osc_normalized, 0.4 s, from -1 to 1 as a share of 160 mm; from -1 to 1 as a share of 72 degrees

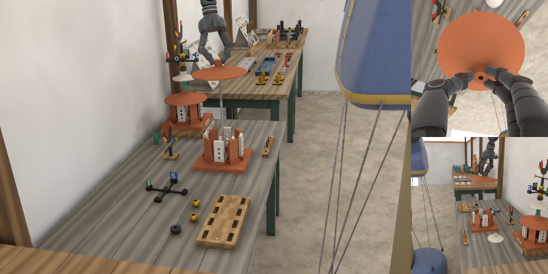R 599 -351 452, -15 25 -96, -90 -43 3, 19, tips 0 -22 176, 15 21 178, -15 19 178. Base. Camera 326 1248 784, 19 -91 -38, -98 -18 -6

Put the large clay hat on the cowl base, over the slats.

[0.000, 0.000, -0.147, 0.000, 0.000, 0.000, 0.94, 0.000, 0.000, 0.000, 0.000, 0.000, 0.000, 0.000, 0.000, 0.000, 0.000, 0.000, 0.000]
